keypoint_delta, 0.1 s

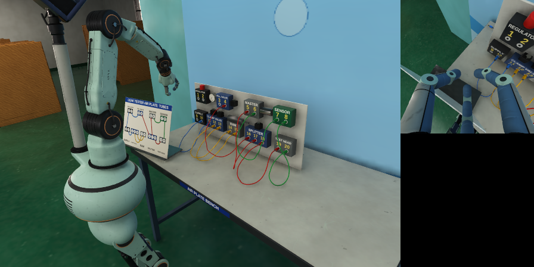R -202 381 1478, -1 78 62, 76 41 -51, 30, tips 0 -23 147, 20 12 147, -20 12 147. Base. Camera 738, -3 41 91, 100 7 0

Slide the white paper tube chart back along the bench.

R501497500492499500500502497t500497500i502501500m498501500 B500500500
